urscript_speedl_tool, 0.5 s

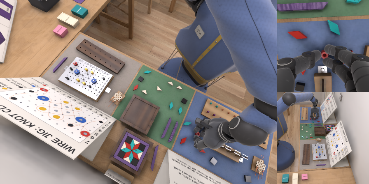R 297 611 28, 0 100 0, 56 0 83, 4, tips 0 -15 177, 15 12 178, -15 11 178. Base. Camera 634, 6 94 34, 100 -6 0

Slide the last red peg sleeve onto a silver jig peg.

speedl(in_tool([-0.001, 0.000, -0.032, 0.00, 0.00, 0.00]), a=5)
rq_move(255)
set_thumb([0.000, 0.004, -0.002])
set_index([0.000, -0.003, -0.001])
set_middle([0.000, -0.002, -0.002])
set_base([0.000, 0.000, 0.000])
